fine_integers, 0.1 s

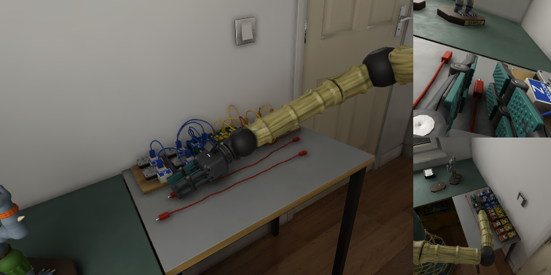R 706 188 751, 10 96 -24, 100 -10 0, 25. Base. Camera 182 390 1174, 76 -46 -46, -56 -82 -11
70616,18792,75125,-14702,-13339,-11478,2487,0,0,0

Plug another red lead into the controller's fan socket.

70635,18759,75107,-14705,-13339,-11478,0,-3,1,-3
